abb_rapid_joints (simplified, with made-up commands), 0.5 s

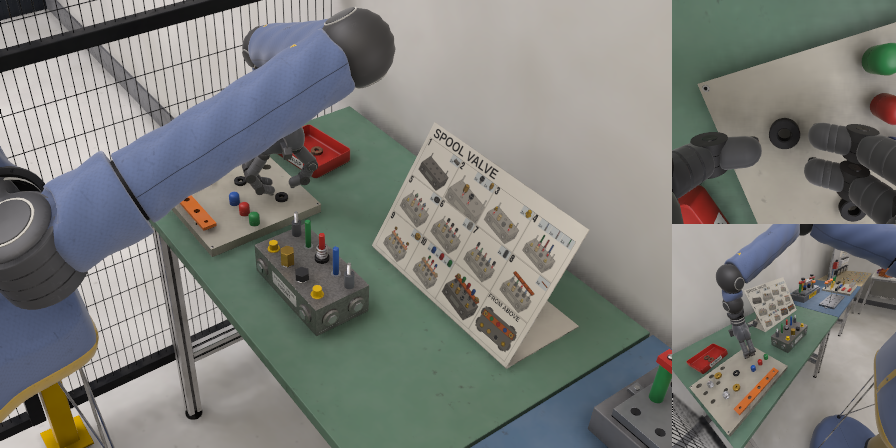R joints 109 12 -118 101 -63 13 25, 728 50 32, 0 1 -100, -89 46 0, 34, tips 0 -29 158, 15 28 160, -15 27 160. Torso joints 670. Base. Camera -191 -1191 1174, 51 59 -63, 75 -66 0
MoveAbsJ [109.4,12.4,-118.5,101.4,-62.6,13.5,24.8], v10, fine, tool0;
g_MoveTo 33.8;
Set_thumb [0.0,-28.8,158.3];
Set_index [15.2,27.6,160.3];
Set_middle [-15.2,27.4,160.0];
Set_torso [669.6];
Set_base [0.0,0.0,0.0];

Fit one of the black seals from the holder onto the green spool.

MoveAbsJ [107.8,11.9,-119.8,100.7,-61.2,12.1,24.6], v60, fine, tool0;
g_MoveTo 33.6;
Set_index [15.2,27.4,160.0];
Set_middle [-15.2,27.0,160.0];
